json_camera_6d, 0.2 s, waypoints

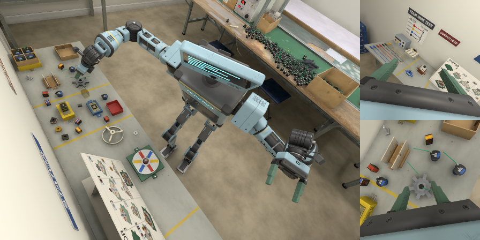R -596 -275 1141, -67 33 67, 23 -76 61, 54. L 355 243 662, -50 81 -31, -82 -55 -12, 110. Base. Camera 968, 23 -56 -79
{"right": {"position": [-0.596, -0.275, 1.141], "rotation": [-0.708, -0.561, -0.429, 0.232, -0.759, 0.608], "gripper": 0.054}, "left": {"position": [0.355, 0.243, 0.662], "rotation": [0.272, -0.195, -0.942, -0.824, -0.552, -0.124], "gripper": 0.110}, "base": [0.000, 0.000, 0.000]}

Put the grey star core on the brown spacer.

{"right": {"position": [-0.597, -0.277, 1.141], "rotation": [-0.700, -0.569, -0.431, 0.241, -0.757, 0.608], "gripper": 0.054}, "left": {"position": [0.355, 0.243, 0.662], "rotation": [0.272, -0.195, -0.942, -0.825, -0.552, -0.124], "gripper": 0.110}, "base": [0.000, 0.000, 0.000]}
